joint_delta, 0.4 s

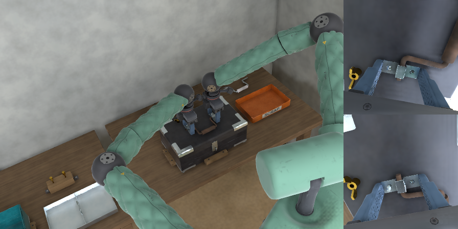R joints -54 135 35 107 108 -57 -32, 750 -342 152, 0 0 -100, -97 22 0, 59. L joints 93 6 -99 82 -86 81 152, 782 -209 152, 0 0 -100, -97 23 0, 59. Torso joints 672. Base. Camera -159 486 1413, 59 -39 -70, -64 -76 -12

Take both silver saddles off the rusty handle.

R509497502502506492497490 L504500503502503504501490 B500500500
